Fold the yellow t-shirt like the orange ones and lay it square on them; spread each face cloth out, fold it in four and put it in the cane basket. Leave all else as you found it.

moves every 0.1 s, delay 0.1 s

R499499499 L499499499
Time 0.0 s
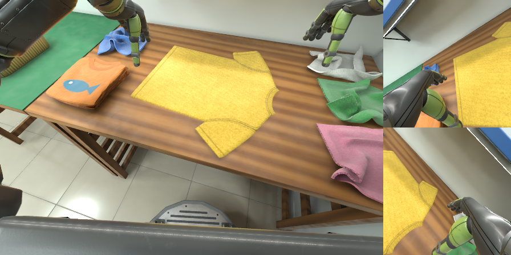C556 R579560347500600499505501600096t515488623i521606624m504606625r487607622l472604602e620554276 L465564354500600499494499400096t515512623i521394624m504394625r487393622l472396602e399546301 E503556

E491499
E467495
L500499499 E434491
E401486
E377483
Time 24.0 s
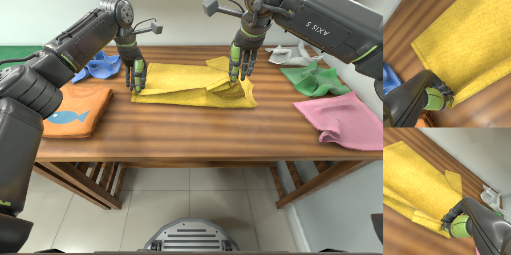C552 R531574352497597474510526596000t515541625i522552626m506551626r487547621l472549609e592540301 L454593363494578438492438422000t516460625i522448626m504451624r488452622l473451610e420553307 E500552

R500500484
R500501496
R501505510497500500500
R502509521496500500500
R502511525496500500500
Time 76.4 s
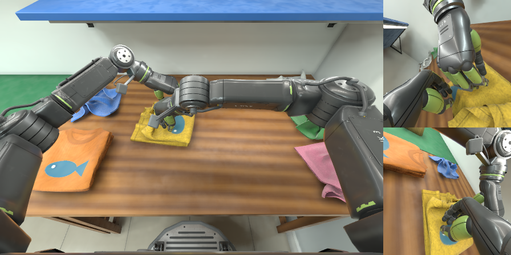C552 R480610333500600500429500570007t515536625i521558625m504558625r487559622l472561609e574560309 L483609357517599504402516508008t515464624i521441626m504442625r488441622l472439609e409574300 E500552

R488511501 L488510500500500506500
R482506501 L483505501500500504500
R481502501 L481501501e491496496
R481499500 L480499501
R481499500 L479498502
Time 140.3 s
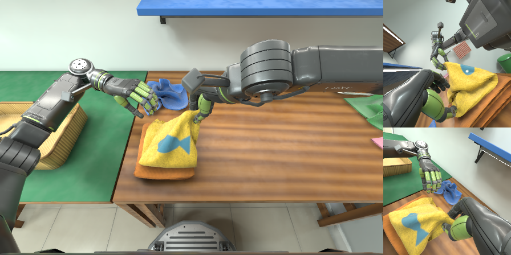C552 R502582318479597491463500593001t515542622i516559625m504558625r488553622l473554609e599537296 L464595336559576474429565528046t515484624i521423625m504423626r488423621l472421610e398584288 E500552

R503500501500502499500 L507503500498511495500
R502500501 L505502500498508496500
R501500500 L503501500499506498500
hold
L501499499
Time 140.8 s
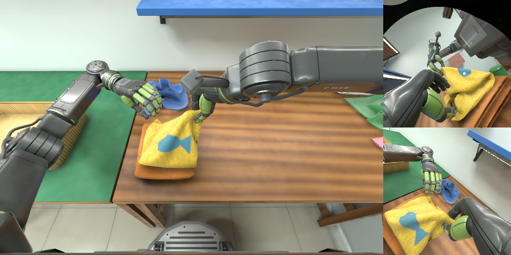C552 R503582319480598492465501594001t515542622i516559625m504558625r488553622l473554609e599537296 L466597336560571462440571537046t515484624i521423625m504423626r488423621l472421610e408584295 E500552

R501499499
hold
hold
R500499499501501500500
hold
R500499499500500500500
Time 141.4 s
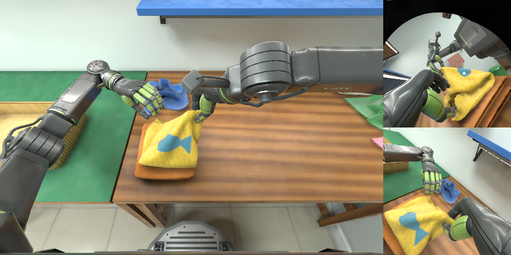C552 R503582319480598492465500594001t515542622i516559625m504558625r488553622l473554609e599537296 L466597336560571462440570537046t515484624i521423625m504423626r488423621l472421610e408584295 E500552

hold
hold
R500497497
R499495495
R499493493
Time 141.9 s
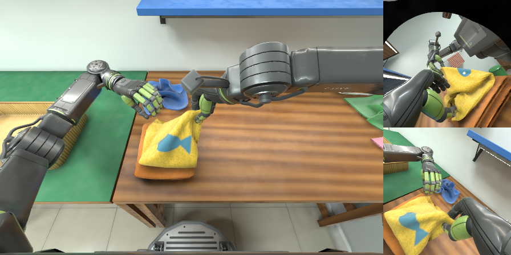C552 R503582319480598492466500594001t515542622i516559625m504558625r488553622l473554609e599537296 L466597336560571462439570537046t515484624i521423625m504423626r488423621l472421610e408584295 E500552

R498492492e496492500
R498492491e497489499
R498492491e496493500
R499492492500501500500
R499492492
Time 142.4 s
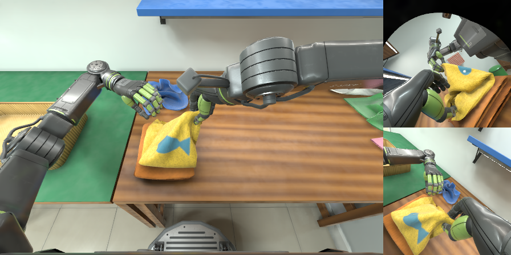C552 R502579315480598492465500594001t515542622i516559625m504558625r488553622l473554609e598534296 L466597336560571463439570537046t515484624i521423625m504423626r488423621l472421610e408584295 E500552

R498493492
R498494493
R499495495501500499500
R500496497
R500497498500500500500
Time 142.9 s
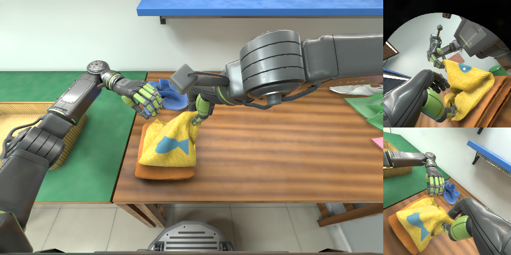C552 R501576312481598493466500594001t515542622i516559625m504558625r488553622l473554609e596531297 L466597336560571462439570537046t515484624i521423625m504423626r488423621l472421610e408584295 E500552

hold
hold
hold
hold
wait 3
L502499496499498498500t500495500i500505500m500505500r500505500l500503499
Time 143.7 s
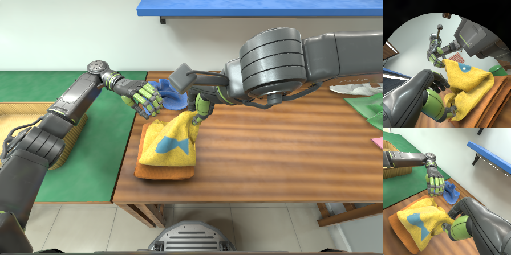C552 R501575311481598493466500594001t515542622i516559625m504558625r488553622l473554609e596531297 L466597336560571462440570537046t515484624i521423625m504423626r488423621l472421610e408584295 E500552

L503498494499495497500e489505491
L503497491498493496500i500505500m500506500r500505500l500504500
L505495489497492494500t500497500r500503500l500504500
L506497489498493495500t500496500i500502500
L507498490499495497500t501485497i500508498m500504498
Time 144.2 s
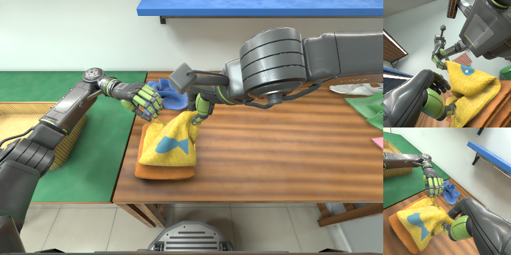C552 R501575311481598493466500594001t515542622i516559625m504558625r488553622l473554609e596531297 L469596333568565467441576528034t515478624i521429625m504429626r488429621l472426609e403588290 E500552

L508498491499497498500t500498500i500502500m500501500
L510499492499498499500t499503500i500498500m500499500
L510499493t499507502
L510500493500499499500m500499500
L510500492500499499500
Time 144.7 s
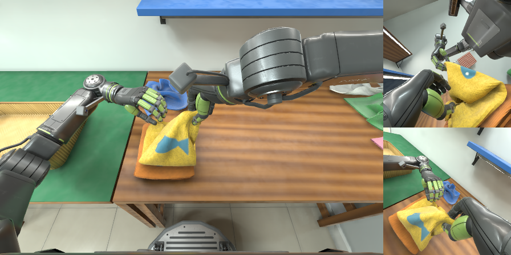C552 R501575312481598493466500594001t515542622i516559625m504558625r488553622l473554609e596531297 L473595329571563469442578525031t515476624i521430625m504430625r488429621l473427609e400591285 E500552

L510499493
L511499494500499500500
L512500494
L512500494
L512500495
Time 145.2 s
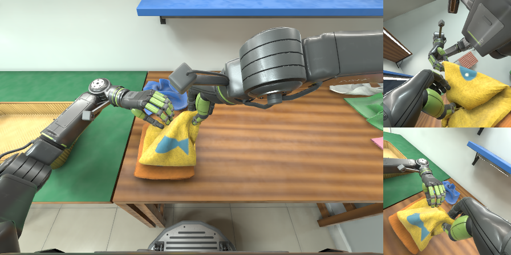C552 R501575312481598493466500594001t515542622i516559625m504558625r488553622l473554609e596531297 L479596326572563470442578524032t515477625i521430625m504430625r488429621l473427609e400593283 E500552

L512500496e502500501
L511500497
L508500498
L506500498
L503500498500499500500
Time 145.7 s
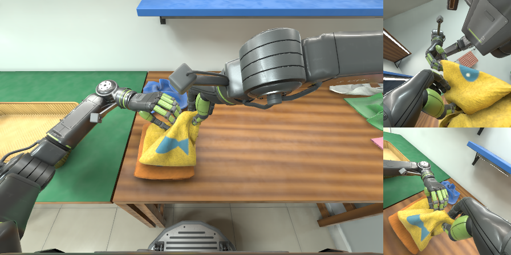C552 R501575312481598493466500594001t515542622i516559625m504558625r488553622l473554609e596531297 L484597324572563470442578524032t515477625i521430625m504430625r488429621l473427609e401594284 E500552

hold
hold
hold
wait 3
L503498498501500501500
L505498498
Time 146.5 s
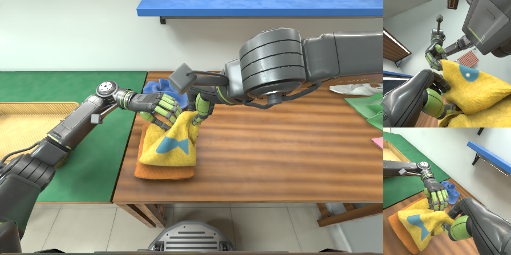C552 R501575312481598493466500594001t515542622i516559625m504558625r488553622l473554609e596531297 L485597324572563471441578523032t515477625i521430625m504430625r488429621l473427609e401595284 E500552

L506497497501500502500
L505498497501501503500
L505498497
L505498498501500502500
L503498498
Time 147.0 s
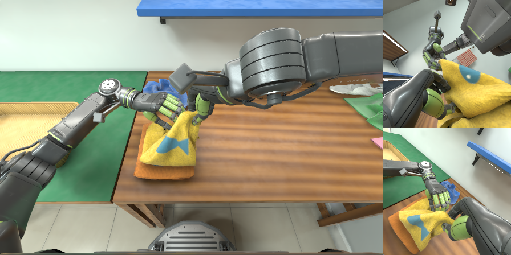C552 R501575312481598493466500594001t515542622i516559625m504558625r488553622l473554609e596531297 L487596323570566471439575525032t515477625i521430625m504430625r488429621l473427609e402594284 E500552

hold
hold
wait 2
L501499499t500494499i500503500m500505500r500504500l500505500
L502499499
L503498498t500494500i500504500m500505500r500504500l500505500
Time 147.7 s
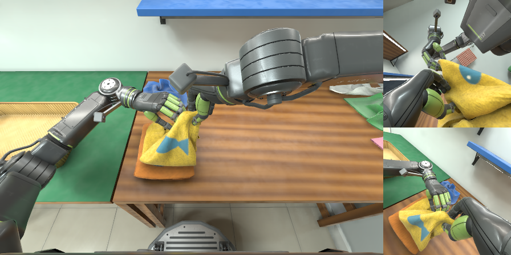C552 R501575312481598493466500594001t515542622i516559625m504558625r488553622l473554609e596531297 L488596323569567472438575525028t515474624i521431625m504432625r488431621l472430609e402594285 E500552

L503498498i500503500m500505500r500504500l500505500
Lt500497500i500504500m500505500r500504500l500505500
L502499498t500496500m500505500r500504500l500505500
L502498498t500496500i500504500m500505500r500504500l500505500
L502498498t500496500i500504500m500505500r500504500l500505500
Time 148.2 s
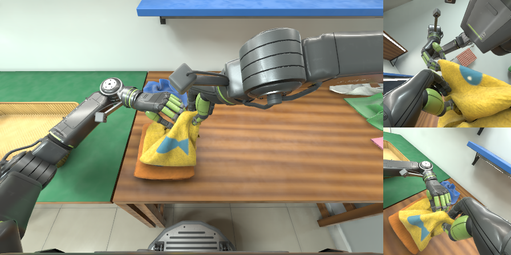C552 R501575312481598493466500594001t515542622i516559625m504558625r488553622l473554609e596531297 L489596323569567472438575525015t515468624i521436625m504440625r488437621l472437609e402594285 E500552

Lt500496500m500505500r500504500l500505500
L501499499t500495500i500504500m500505500r500505500l500505500
Li500504500m500505500r500505500l500505500
Lt500495500i500504500m500505500r500505500l500505500
Lt500495500i500504500m500506500r500505500l500505500
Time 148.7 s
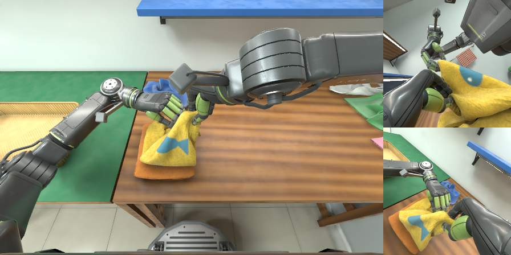C552 R501575312481598493466500594001t515542622i516559625m504558625r488553622l473554609e596531297 L490595322569567472438575525002t515462625i521443625m504448626r488445622l472446609e402594285 E500552

Lt500494499i500504500m500506499r500505500l501505500
Lt500492499i500505500m500505499r500505500
Lt500494500i500506500r500505500
Lt500496499i500507499
Li500508498m500503498
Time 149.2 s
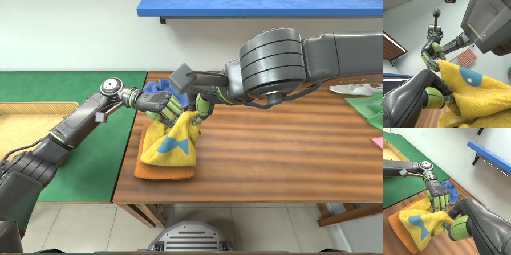C552 R501575312481598493466500594001t515542622i516559625m504558625r488553622l473554609e596531297 L490595322569567472438575525000t515462626i521446627m504449627r488452622l473451609e402594285 E500552

Lt502476492i499513495m501508496
Lt504460484i498519492m501512494
Lt506449473i497525487m502515491
hold
Li497529486m502508495
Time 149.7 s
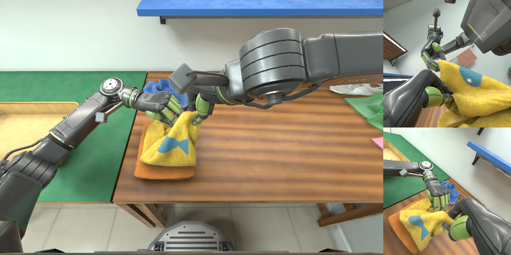C552 R501575312481598493466500594001t515542622i516559625m504558625r488553622l473554609e596531297 L490595322569567472438575525000t514456625i521445627m503456624r488453622l473451609e402594285 E500552

hold
hold
hold
Lt506457475
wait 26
L498498500501499502500
R500499499 L496497501502498504500
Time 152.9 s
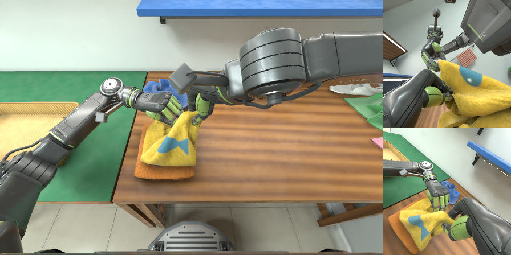C552 R501575312481598493466500594001t515542622i516559625m504558625r488553622l473554609e596531297 L490595322569567472438575525000t515455625i523445627m505456624r488453622l473451609e402594285 E500552

R499499499 L493495502502498505500
L491494502502497506500
R499499499 L490493502503496507500
R499500499 L490493501503496507500
R499500499 L490493500502495507500
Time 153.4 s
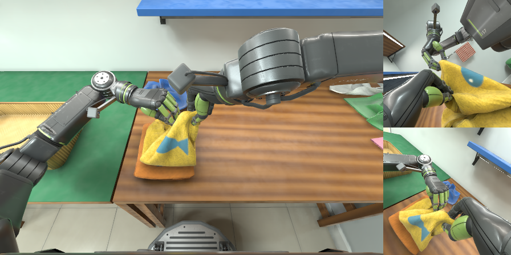C552 R501575312481598493466500594001t515542622i516559625m504558625r488553622l473554609e595531297 L485594324563574478430567525000t515455625i523445627m505456624r488453622l473451609e398590284 E500552

R499499499 L490492499502495506500e486487496
R498499499 L489492498502495506500
L489492497501495505500
R499499499 L489491496501494505500
R499499499 L489491495501494505500
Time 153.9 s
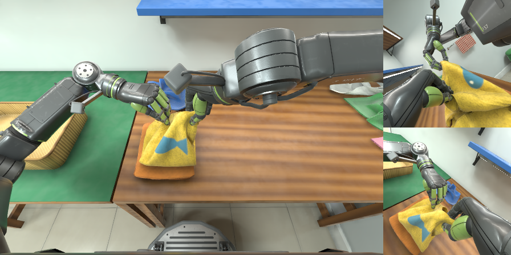C552 R500575312481598493466500594001t515542622i516559625m504558625r488553622l473554609e595531298 L479590324556582486421557520000t515455625i523445627m505456624r488453622l473451609e391583282 E500552

R498500498 L489491494501494505500
R498500499 L489490494501493505500
R498499499 L489490494501493504500m501509495
R499499499 L490490493501493504500
R499500499 L491491492500494504500i495529486
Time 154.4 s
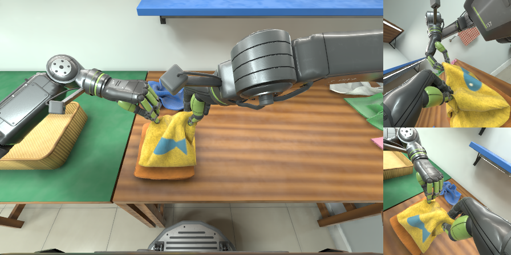C552 R498576312481598493466500594001t515542622i516559625m504558625r488553622l473554609e593530298 L473586322549587494414550511000t515454625i523445627m504456624r488453622l473451609e383577276 E500552

R498500499 L491491493500494503500
R498499499 L492491492500494503500
R498499498 L492490491500495503500
R498499498 L492490491500495502500
R498500498 L493491491500495502500
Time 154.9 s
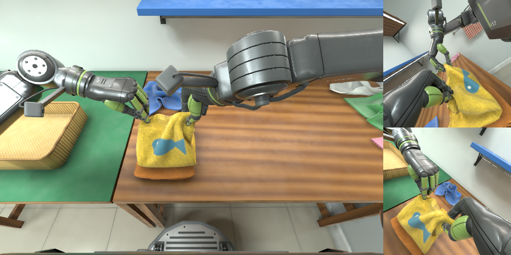C552 R497576311481598493466500594001t515542622i516559625m504558625r488553622l473554609e592530299 L467581319544590500410544501000t514453624i523445627m504457624r488453622l473451609e377572269 E500552

R498500498 L494492490500495502500
R498500498 L495492491500496502500
L497494493500497501500
R500499499 L498495495500498501500
hold
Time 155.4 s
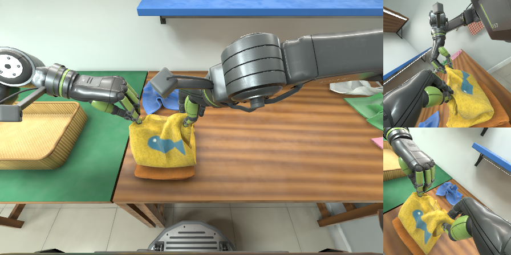C552 R496576311481598493466500594001t515542622i516559625m504558625r488553622l473554609e590530300 L464577315541591503409541493000t514453624i523445627m504456624r488453622l473451609e373568263 E500552

hold
hold
hold
hold
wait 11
R501498496499500500500 L501498496500499500500
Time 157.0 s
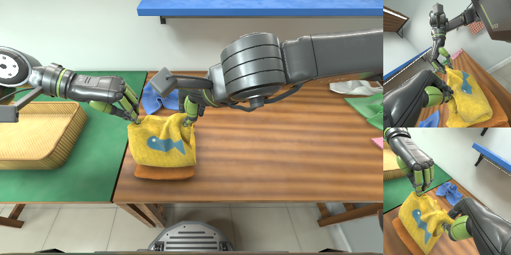C552 R496576311481598493466500594001t515542622i516559625m504558625r488553622l473554609e590530300 L463577314540591504409541493000t514452624i523445627m504456624r488453622l473451609e373567263 E500552

R501497493498500500500 L501496492
R502496491496500499500 L501495488500500501500
R502495489495500498500 L501494486500500502500
R502495488495500498500 L500494485
R502495488494500498500 L500495485500500501500e494490488
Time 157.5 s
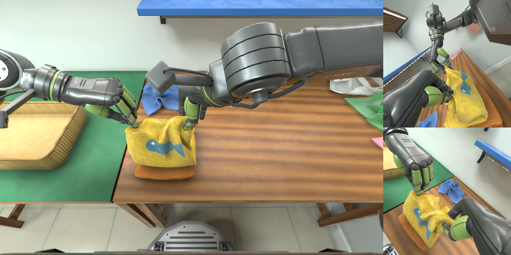C552 R496575307483598487466507594001t515542622i516559625m504558625r488553622l473554609e590529300 L463575309539592504408539492000t514452624i523445627m504456624r488453622l473451609e372565260 E500552

R502496488494500498500 L501495484500500501500
R502497488494500498500 L501495484500500501500
R502498487494500498500 L501497484499500501500
R502497487494500498500 L501497485498500501500
R502497487494500498500 L501497485497501501500
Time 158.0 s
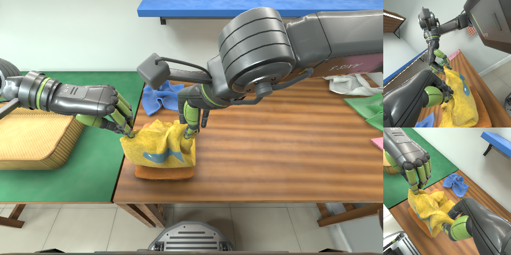C552 R497574300487596476467518592001t515542622i516559625m504558625r488553622l473554609e588527300 L463574301537593503408538491000t514452624i523445627m504456624r488453622l473451609e369561254 E500552

R501498487493500498500 L501497485496502501500
R501499487493500497500t506534480 L501498486494502501500
R501499488493500497500 L501498486493503501500
R501499489494500498500 L500498487494503501500
R501499489494499499500 L500498488494502500500
